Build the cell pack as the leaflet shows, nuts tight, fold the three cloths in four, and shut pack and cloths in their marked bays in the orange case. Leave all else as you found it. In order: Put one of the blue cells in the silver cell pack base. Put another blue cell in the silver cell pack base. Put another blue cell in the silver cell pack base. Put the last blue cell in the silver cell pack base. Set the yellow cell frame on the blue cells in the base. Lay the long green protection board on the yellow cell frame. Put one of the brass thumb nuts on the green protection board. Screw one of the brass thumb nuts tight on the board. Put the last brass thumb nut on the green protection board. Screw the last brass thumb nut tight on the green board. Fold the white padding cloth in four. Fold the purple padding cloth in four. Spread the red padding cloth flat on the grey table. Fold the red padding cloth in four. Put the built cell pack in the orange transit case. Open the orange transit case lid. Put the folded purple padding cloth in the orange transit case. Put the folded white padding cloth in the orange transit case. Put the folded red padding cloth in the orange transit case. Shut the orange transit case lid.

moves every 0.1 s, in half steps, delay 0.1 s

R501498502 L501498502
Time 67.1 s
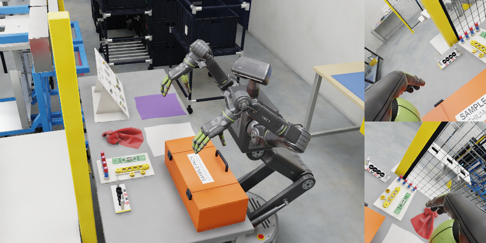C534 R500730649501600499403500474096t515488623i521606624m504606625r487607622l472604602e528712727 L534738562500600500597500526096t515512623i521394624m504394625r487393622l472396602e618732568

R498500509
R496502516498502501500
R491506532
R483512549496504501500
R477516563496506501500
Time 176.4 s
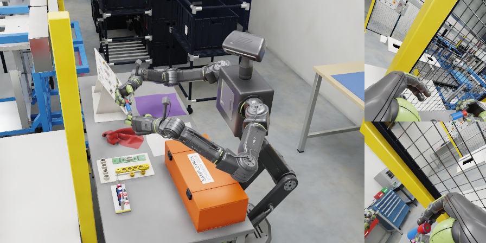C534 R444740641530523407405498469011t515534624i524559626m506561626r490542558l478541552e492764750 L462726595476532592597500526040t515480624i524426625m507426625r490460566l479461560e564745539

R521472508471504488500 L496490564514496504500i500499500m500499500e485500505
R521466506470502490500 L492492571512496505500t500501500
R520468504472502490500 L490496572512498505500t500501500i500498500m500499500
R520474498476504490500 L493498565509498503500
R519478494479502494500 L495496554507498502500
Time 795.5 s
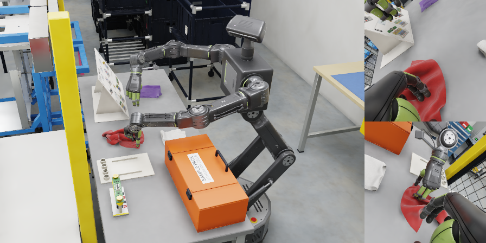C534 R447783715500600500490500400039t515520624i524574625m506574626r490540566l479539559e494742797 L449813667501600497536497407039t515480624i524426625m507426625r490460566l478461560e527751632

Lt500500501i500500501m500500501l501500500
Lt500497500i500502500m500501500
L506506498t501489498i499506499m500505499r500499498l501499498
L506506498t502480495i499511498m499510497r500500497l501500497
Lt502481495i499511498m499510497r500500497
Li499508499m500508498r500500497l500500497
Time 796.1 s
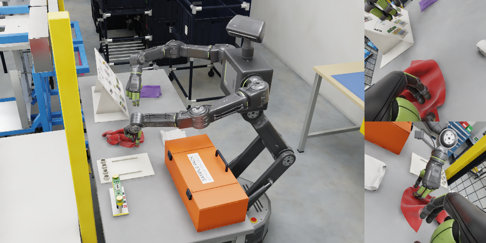C534 R447783715500600500490500400039t515520624i524574625m506574626r490540566l479539559e494742797 L449813667501600497536497407016t516465621i523434624m506434623r490460564l479461557e527751632

Lt500497500i500503500m500503500r500500497
L504502499t499504502i500500501m500500501r500500497l500500498
L503504497t498507503i501498501m500498502r500500497l500499498
Lt499507503l501499498
Lt499505502i501498501l500499499
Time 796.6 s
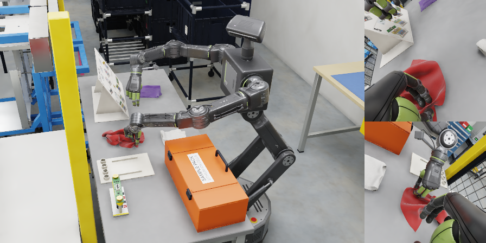C534 R447783715500600500490500400039t515520624i524574625m506574626r490540566l479539559e494742797 L449813667501600497536497407010t516463622i523439623m506438623r490460559l479460554e527751632

Lt500504501i500498501m500499501r500499500
Lt500506501i500496502m500497501r500500502l501501503
Lt499509502i500494502m500495502r500500506l500501503
Li501493501m500494501
Lt500507501i501492501m500495501r500500504l500500502
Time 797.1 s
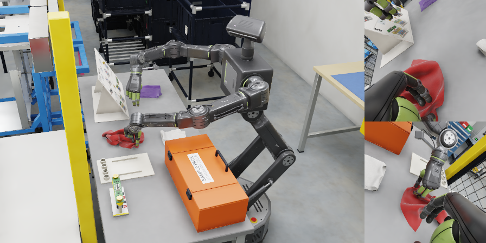C534 R447783715500600500490500400039t515520624i524574625m506574626r490540566l479539559e494742797 L449813667501600497536497407019t515471624i523437624m506435624r490460563l479461556e527751632

Lt500505500i501493501m501495501
L506506500t500505500i501494501r500500502l500500502
Lt500501500i500496501m500499501l500500503
L504504501t501493499i500499501m500501500l500500502
Lt501484497i499504500m500505499r500500497l500500499
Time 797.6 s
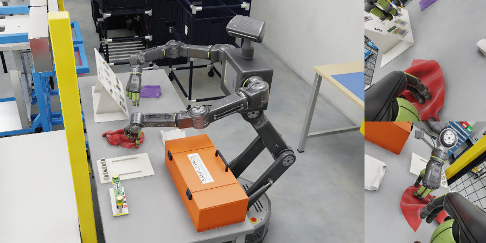C534 R447783715500600500490500400039t515520624i524574625m506574626r490540566l479539559e494742797 L449813667501600497536497407029t515476624i524432625m506432625r490460566l479461559e527751632

Lt502478494i499508498m500508497l501500497
L506506498t501481494i499508498m499509497
Lt501489496r500500497l501499497
Lt500497500m500503500
Lt500502502i500501501m500500501r500500497l500500498
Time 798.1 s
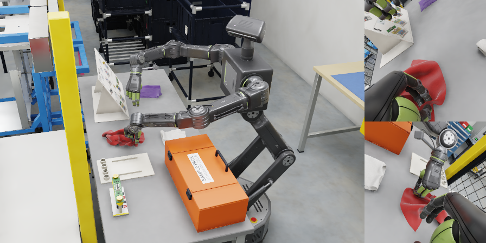C534 R447783715500600500490500400039t515520624i524574625m506574626r490540566l479539559e494742797 L449813667501600497536497407000t516455619i523440623m506441622r491460562l479460555e527751632

Lt500504502i500500501m500499501l500500498
L503504497t500505502m500498501l500500499
L503506497t499508502i501498501m500498501r500500502l500500502
Lt499510503m501498502l500500504
Lt499507503i501497502r499500506l500501506
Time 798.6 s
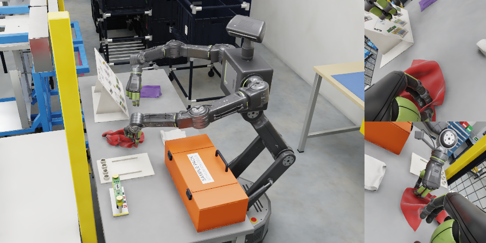C534 R447783715500600500490500400039t515520624i524574625m506574626r490540566l479539559e494742797 L449813667501600497536497407006t515462622i523440624m506440624r491460561l479460555e527751632

Lt500499500i500497501l500501504
L506506498t501488497i500502500m500504499r500499500l501500500
Lt502483494i499506498m499507497r500500497l501500497
L506504498r500500497
Lt501489496i499506499m499506498r500500497l500500497
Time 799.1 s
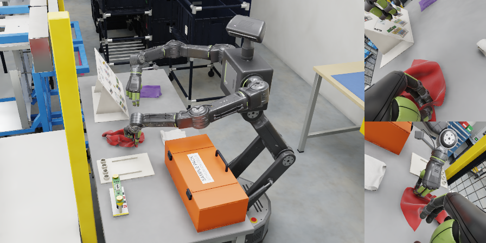C534 R447783715500600500490500400039t515520624i524574625m506574626r490540566l479539559e494742797 L449813667501600497536497407000t516456622i523442624m506442623r490460563l479461557e527751632

L506504498t501488495i499506498r500500497
Lm500506498l500500498
Lt502487495i499507498r500499497l501499498
Lm500506497l501499498
Lr500499498l500499498
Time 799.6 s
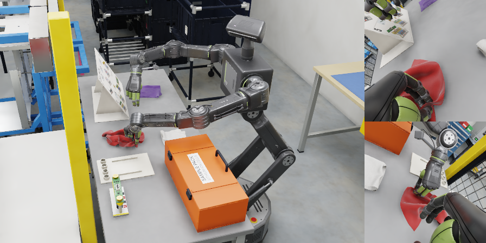C534 R447783715500600500490500400039t515520624i524574625m506574626r490540566l479539559e494742797 L449813667501600497536497407000t516456622i523442624m506443624r490460559l479460554e527751632

Lt502486494m500507497r500499498l500499498
Li499508497
Ll500499499
Lr499499499
hold
Lr499499499
Lr500499499
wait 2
L506496498500500500500
L507492496
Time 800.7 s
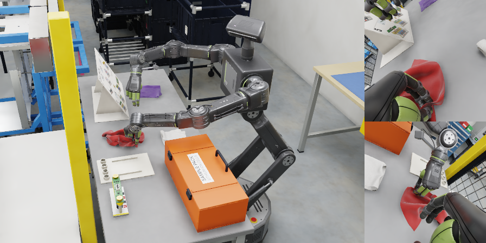C534 R447783715500600500490500400039t515520624i524574625m506574626r490540566l479539559e494742797 L449813667501600497536497407000t516456622i523442624m507444624r490457556l478458551e527751632

L506482494502498501500
L506470494504496501500
L508462493502496501500
L510460491502498501500
L510462491
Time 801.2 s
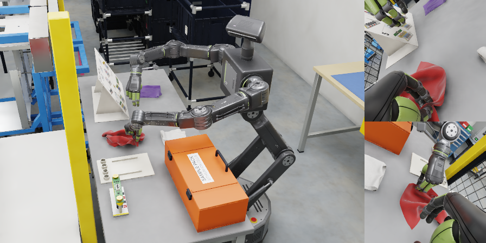C534 R447783715500600500490500400039t515520624i524574625m506574626r490540566l479539559e494742797 L450807665500600499538499407000t516456622i523442624m507444624r490457556l478458551e529748627

L510462491
L510462491
L509464489
L510464491
L510466491e504478493
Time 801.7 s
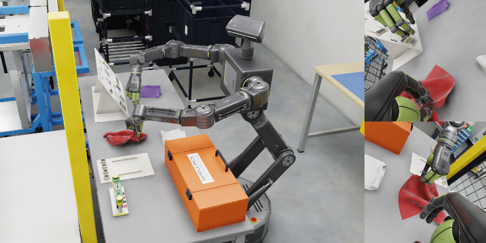C534 R447783715500600500490500400039t515520624i524574625m506574626r490540566l479539559e494742797 L452797663500600500538500407000t516456622i523442624m507444624r490457556l478458551e531744622

L508476493
L505482496
hold
hold
hold
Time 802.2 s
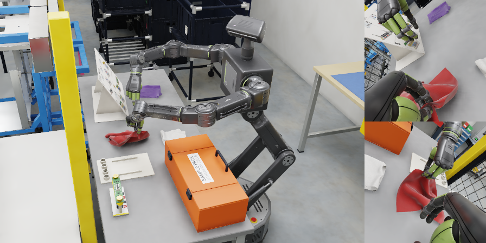C534 R447783715500600500490500400039t515520624i524574625m506574626r490540566l479539559e494741797 L453792661500600500538500407000t516456622i523442624m507444624r490457556l478458551e532740620

hold
R505504494500496500500
R509514487500492500500t500499500i500501500m500501500 L502498499502498501500
R511526476500486500500 L504498499505498503500
R512534469500480500500 L503498497507500504500
R515540466500478500500i500501500 L503498497510500505500
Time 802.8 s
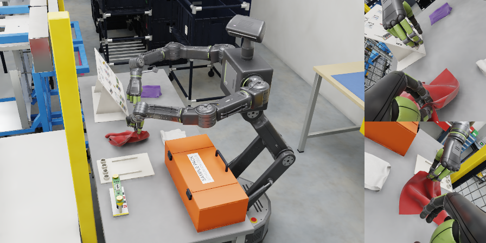C534 R448787711501600500499500400041t515519624i524575625m506575626r490540566l479539559e493743794 L453792661499600502538503408000t516456622i523442624m507444624r490457556l478458551e533741619

R515540466501478502500t500499500i500501500m500501500 L505498496512498507500
R515540466501478502500 L505496496514498506500
R514540464500480500500 L505496496514498506500
R514536462500484500500 L503498497512498507500
R515534460500486500500 L503498497514498506500
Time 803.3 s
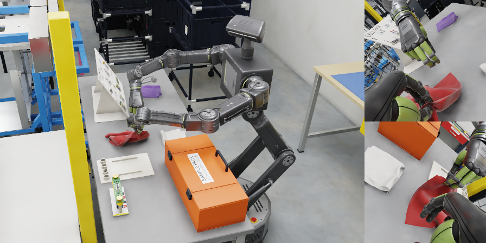C534 R452799701501600500519500402042t515518624i524575625m506576626r490540566l479539559e492750783 L453792661493599515539516409000t516456622i523442624m507444624r490457556l478458551e536745615

R515532460500488500500 L504498499514498506500
R515530460498492501500 L505498496512498505500
R514530458499494502500 L504498499510498505500
R513530460501496502500e503510455 L502498501507498504500
R510524472500498500500e502504466 L502498499505500503500
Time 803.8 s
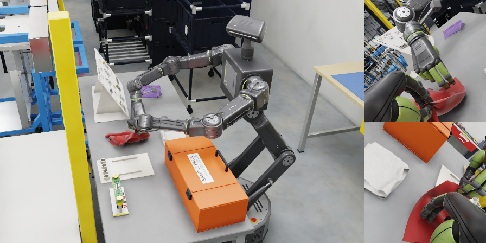C534 R455809689500600500528500404042t515518624i524576625m506576626r490540566l479539559e492755771 L454792660488596526540528413000t516456622i523442624m507444624r490457556l478458551e540749612

R507516483 L502498499504500501500
hold
R502500499 L503496503
hold
hold
hold
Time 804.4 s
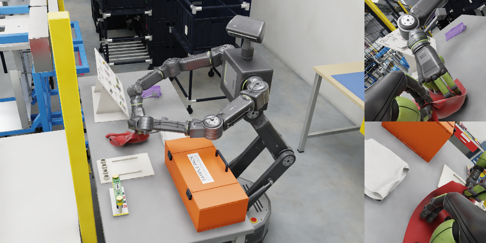C534 R456812685500600500528500404042t515518624i524576625m506576626r490540566l479539559e493756766 L454792660488595528539531413000t516456622i523442624m507444624r490457556l478458551e540751612

hold
hold
R502496506
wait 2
R502498501
L503498503
R506502498
R510506491
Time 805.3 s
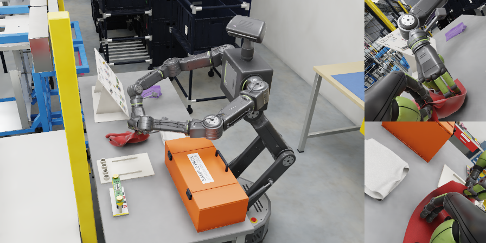C534 R456812686500600500528500404042t515518624i524576625m506576626r490540566l479539559e493756767 L454792660488595528539531413000t516456622i523442624m507444624r490457556l478458551e540751612

R512508490
R507506496
R502504501
R501504504
R503504503 L501496504
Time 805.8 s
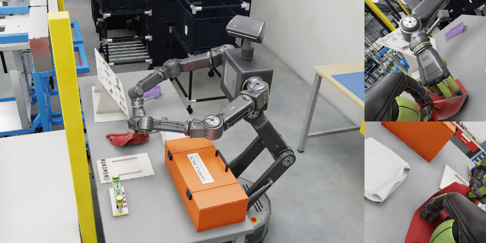C534 R457814684500600500528500404042t515518624i524576625m506576626r490540566l479539559e493757765 L454792660488595528539531413000t516456622i523442624m507444624r490457556l478458551e540751612

R502504501
R502506501
R503506503
Rm500501500
Rt501500500
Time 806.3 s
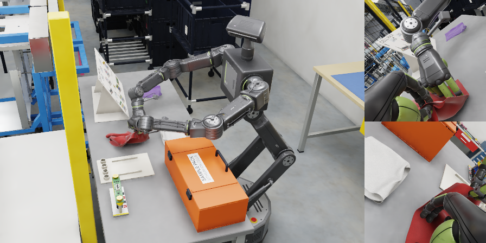C534 R457815684500600500528500404043t515518624i524575625m506575625r490540566l479539559e493758765 L454792661488595528539531413000t516456622i523442624m507444624r490457556l478458551e540751612

Ri500501500
Rm500501500
L502498501
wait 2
Rt501497501i500503501m500504501
Ri500504501
Rt501499501i500502501m500502501
Ri500501500
R503506503t501505499i500497499m500498499
R502506501t501513498i500493499m500494499r500500498l500501498
Rt502520496i499490499m500490498r500500497l500500497
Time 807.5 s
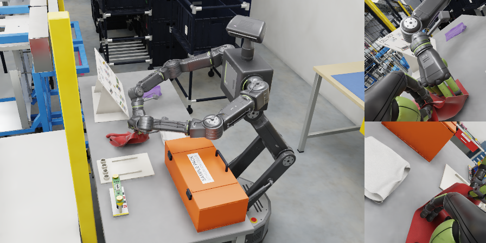C534 R457815684500600500528500404042t515519624i523575625m506577625r490540566l479539559e493758765 L454792660488595528539531413000t516456622i523442624m507444624r490457556l478458551e540751612

Ri499492499
R503504503i500493499m500494499r500500497l500500498
R503504503t499501500r500500497l501501498
Rt499497501i500498500l501501498
R503504503t499495502i500500501m500500501r500500497l500501498
Rt499495502m500501501r500501498l500500498
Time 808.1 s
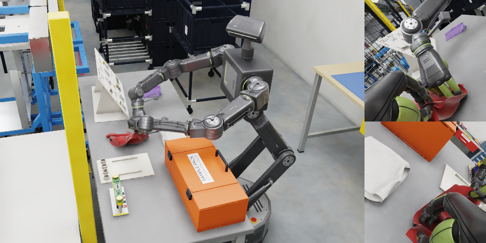C534 R457815683501600500528500404014t516536622i523565624m506566623r490540561l479540555e493758765 L454792660488595528539531413000t516456622i523442624m507444624r490457556l478458551e540751612

R501506504t499496502l500501499
Rt500496501i501502501r500501500
Rt499493501i501504501m500503501r499500503l500500502
Rt499490501i501507501m500504501r500499504l501498503 L501498502
R503506503t499490502m500504501l500498505
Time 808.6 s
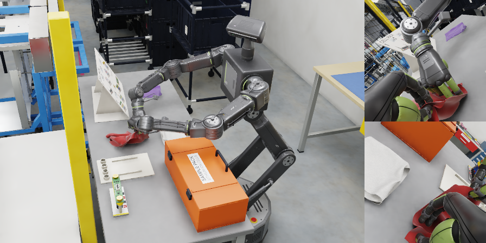C534 R457815683500600500528499404019t516532623i523564625m506567624r490541560l479541554e493758764 L454792660488595528539531413000t516456622i523442624m507444624r490457556l478458551e540751612

Rt500491502i500507501m500504501r500500502l500499504
Rt500492501i500506500r500500502
Ri500505500m500503500r500500502
R502506506t500493500m500502500r500500502
Rt501499500i500501500m500499500
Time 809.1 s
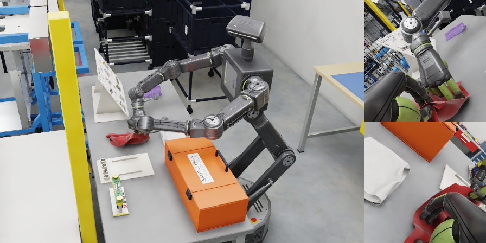C534 R458815683500600500528500404033t515524624i524573625m506571625r490540564l479539559e493758764 L454792660488595528539531413000t516456622i523442624m507444624r490457556l478458551e540751612

R501506504t501510499i500496500m500495499r499500500l500500499
Rt502519497i499491499m500491498r500500497l501500497
R503506503t502523494i499489498m500490497
Rt502517495i499491498m500492498r500500497
R503504503t500506498r500500497l501501498
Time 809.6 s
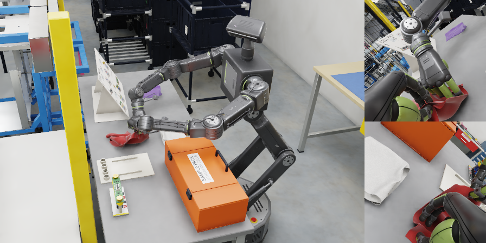C534 R458815683501600500528500404012t516538621i523566624m506564623r490540563l479539557e493758764 L454792660488595528539531413000t516456622i523442624m507444624r490457556l478458551e540751612

Rt499498501i500499500m500499500l500500498
R503504503t499494503i500500501m500501501r500500497l500500498
Rt499493503i501502502m500502502r500501497l500500498
R501506504t499494503l500501498
R501506504t499495502
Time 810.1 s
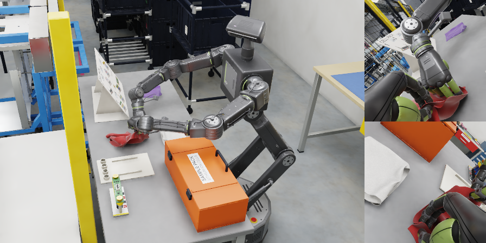C534 R458815683501600500528499404006t516540621i522561623m506561623r490540559l479539554e493758764 L454792660488595528539531413000t516456622i523442624m507444624r490457556l478458551e540751612

Rr499501501l500501501
Rt500496501m500501501l500500501
R503506503t500494502m500502501r500500502l501499502
Rt500493502r500499506l501498503
R502506501t500493502l501498503
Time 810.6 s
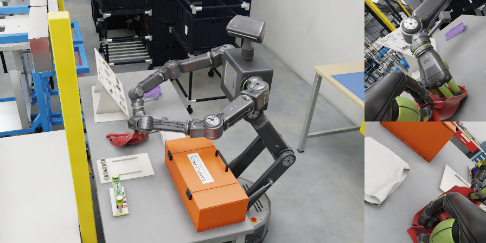C534 R458815682501600500528499404010t515537623i523562624m506562624r490541560l479540554e493758764 L454792660488595528539531413000t516456622i523442624m507444624r490457556l478458551e540751612

Rt500499500m500500501r500500505l500500504
Rt500506499i500498500m500496499r500500501l500501502
R503506503t501513496i499495499m500493498r500500497l500501499
Rt501514495i499494498m500493497r500500497
Rt501513495i499493498m499494497r500500497l501500497
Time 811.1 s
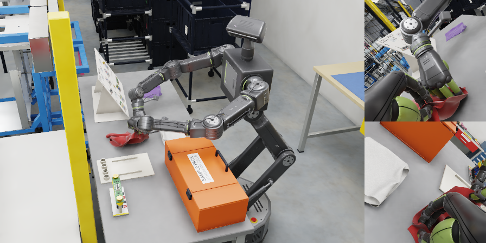C534 R458815682501600500528500404001t516543621i523559624m506558623r490540563l479539557e493758763 L454792660488595528539531413000t516456622i523442624m507444624r490457556l478458551e540751612

R501504504t501509497i500495499m499495498r500500497l501501498
R501506504t501510496i500494499l501501498
R503506503t502511496m500494498r500500497l500500498
R502506501t502512495i499493498r500501497l500500498
Rm500493497l500500498
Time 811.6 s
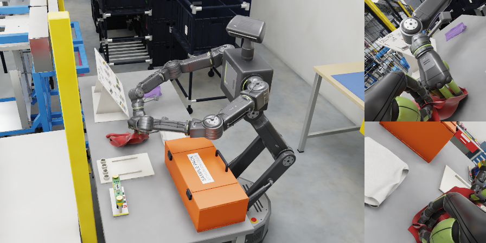C534 R458815681501600500528499404000t516543622i523558624m506558624r490540559l479540554e493758763 L454792660488595528539531413000t516456622i523442624m507444624r490457556l478458551e540751612

Rr500501498l500501498
R502506501
R504506501t501513495r500501499l500501499
R504506501l500501499
Rr499501499
Rm500492497r499501499
R502504501
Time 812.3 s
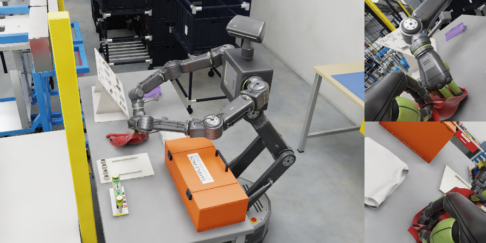C534 R458815681501600500528500404000t516543622i523558624m506558624r490542556l478542551e493758763 L454792661488595528539531413000t516456622i523442624m507444624r490457556l478458551e540751612

hold
R502506501i499493498
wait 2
R502500506 L502496501498500501500
R502494512t501514494 L503496503
R498482520501500502500 L506494505496500499500
R497470524501502502500i499492497 L509492508493500498500
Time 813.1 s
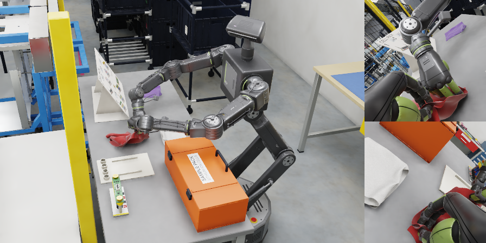C534 R458815682501600500528500404000t516543622i523558624m506557624r490543556l478542551e493758763 L454792660487595528539530413000t516456622i523442624m507444624r490457556l478458551e540750612

R495464526 L512490511491500497500
R495464526500502500500t501515494 L514488512490500495500e494474500
R495466526500504500500 L512486513490502495500
R494466527500504500500 L512486513488502495500
R494466527500504500500m499492496 L513488515488502495500
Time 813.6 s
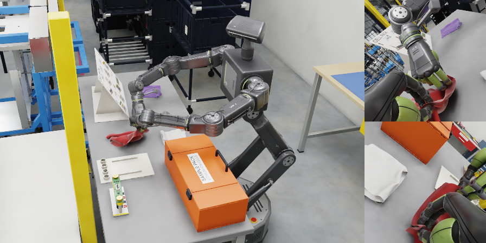C534 R456807688500600500526501403000t516543622i524558624m506557624r490543556l478542551e492754771 L456790662491598520540522411000t516456622i523442624m507444624r490457556l478458551e540745611

R495466526500504500500 L512486513488502495500
R495466525500504500500e497478518 L514486512488502493500
R494464523500504500500 L512484513488502495500
R494462523500504500500 L512488511488502495500
R496464520499504498500 L512488511490502495500
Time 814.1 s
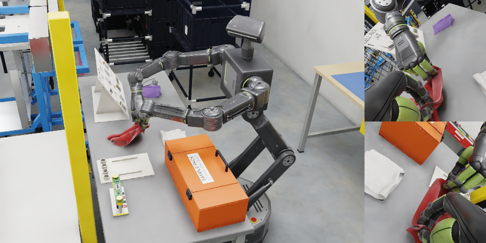C534 R454797695499600500522501402000t516543622i524558624m506557624r490543556l478542551e491749778 L459787665496600508539509409000t516456622i523442624m507444624r490457556l478458551e539739612

R496462520500504500500 L511488509491502497500
R497464518 L509490508493502498500
R498474515 L508492506495500497500
R499482511500502500500
R500490506 L502496501
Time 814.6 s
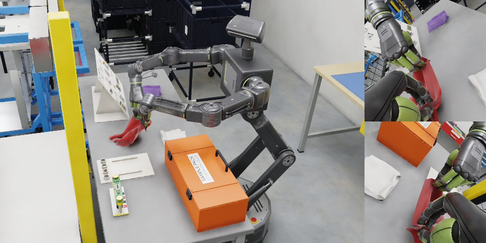C534 R452788700500600500520500402000t516543622i524558624m506557624r490543556l478542551e491745782 L462785667500600500539500408000t516456622i523442625m507444624r490457556l478458551e537735613

hold
hold
hold
hold
R500488500 L502488501
R498476501 L499478502
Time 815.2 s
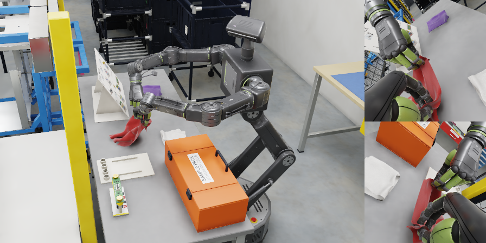C534 R452787700500600500519500402000t516543622i524558625m506557624r490543556l478542551e491745782 L462785667500600500539500408000t516456622i523442625m507444624r490457556l478458551e537735613

R498462501 L495462504
R496452499 L495452504500502500500
R493444498 L495446504
R496444499e497468484 L494444502
R496444499e497466484 L494442500
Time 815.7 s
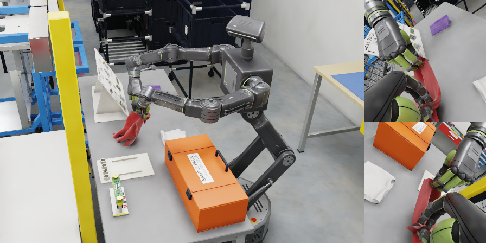C534 R450777700500600500519500402000t516543622i524558624m506557624r490543556l478542551e490740780 L460775667500600500538500408000t516456622i523442625m507444624r490457556l478458551e536731615

R496444499 L494444500
R494444500 L494444500
R494446502 L494446502
R496444501 L494444502
R496444499 L496444501
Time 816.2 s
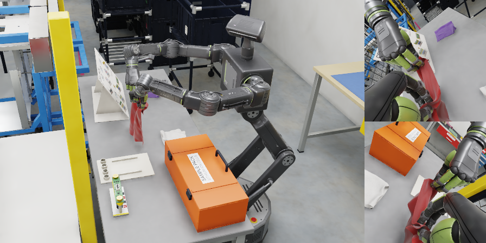C534 R448762699500600500519500402000t516543622i524558624m506557624r490543556l478542551e490732776 L458760667500600500538500408000t516456622i523442625m507444624r490457556l478458551e534724619

R494444500 L496446499e491470526
R496448499 L496448499
R498458501e506470477 L496458501
R498472501 L498472501
R501486502 L500488500
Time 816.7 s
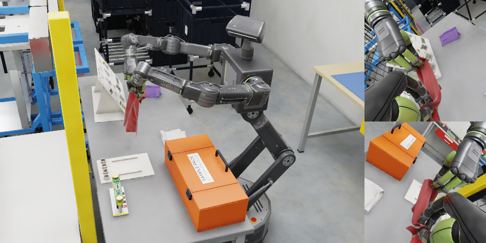C534 R446748699500600500519500402000t516543622i524558624m506557624r490543556l478542551e491723770 L456746667500600500538500408000t516456622i523442625m507444624r490457556l478458551e532717624

hold
R502498501
hold
hold
hold
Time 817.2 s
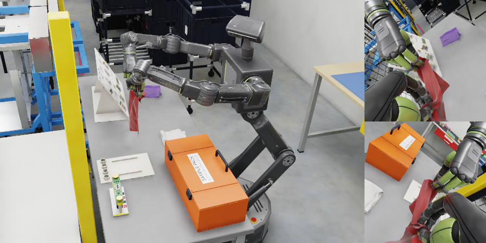C534 R446747699500600500519500402000t516543622i524558624m506557624r490543556l478542551e491722769 L455745667500600500538500408000t516456622i523442625m507444624r490457556l478458551e532716625

L504498501
R504500501
hold
hold
hold
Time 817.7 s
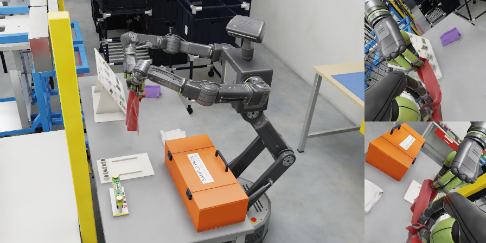C534 R446747699500600500519500402000t516543622i524558624m506557624r490543556l478542551e491722770 L456745667500600500538500408000t516456622i523442625m507444624r490457556l478458551e532716625

hold
hold
hold
hold
L504498501
